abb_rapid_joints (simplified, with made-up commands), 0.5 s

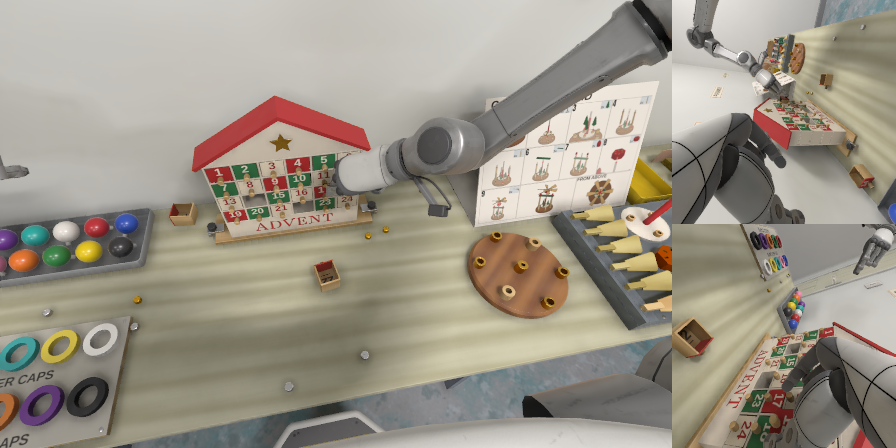R joints 103 61 -137 120 -42 -18 94, 556 -123 184, 56 -1 -83, 3 100 1, 34, tips 13 16 134, 16 85 136, 7 47 80, -11 44 72. L joints 101 110 -123 113 -16 36 37, 536 398 341, 68 -10 -72, 12 99 -3, 34, tips 13 -16 134, 16 -85 136, 7 -47 80, -11 -43 71. Torso joints 749. Base. Camera 127 -12 660, 59 -11 -80, -18 -98 0
T_ROB_R: MoveAbsJ [103.3,60.8,-137.1,120.0,-41.9,-18.5,93.9], v10, fine, tool0;
T_ROB_R: g_MoveTo 33.7;
T_ROB_R: Set_thumb [12.9,15.9,134.0];
T_ROB_R: Set_index [16.2,85.1,135.8];
T_ROB_R: Set_middle [7.1,46.5,79.6];
T_ROB_R: Set_ring [-10.7,43.5,71.6];
T_ROB_L: MoveAbsJ [101.2,110.1,-123.0,112.7,-15.5,35.8,36.6], v10, fine, tool0;
T_ROB_L: g_MoveTo 34.5;
T_ROB_L: Set_thumb [12.9,-15.7,134.0];
T_ROB_L: Set_index [16.0,-85.3,135.8];
T_ROB_L: Set_middle [7.1,-47.4,79.9];
T_ROB_L: Set_ring [-10.7,-43.3,71.3];
Set_torso [749.3];
Set_base [0.0,0.0,0.0];

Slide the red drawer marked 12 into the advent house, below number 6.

T_ROB_R: MoveAbsJ [102.2,55.4,-136.8,120.5,-35.4,-23.4,89.9], v80, fine, tool0;
T_ROB_R: Set_thumb [13.1,16.2,134.0];
T_ROB_R: Set_index [16.2,85.3,135.8];
T_ROB_R: Set_middle [7.1,46.5,79.7];
T_ROB_R: Set_ring [-10.8,43.7,71.6];
T_ROB_L: MoveAbsJ [101.3,110.1,-123.0,112.8,-15.7,35.8,36.7], v10, fine, tool0;
T_ROB_L: g_MoveTo 34.6;
T_ROB_L: Set_thumb [13.1,-15.4,134.0];
T_ROB_L: Set_middle [7.1,-47.4,80.0];
T_ROB_L: Set_ring [-10.3,-43.9,71.3];
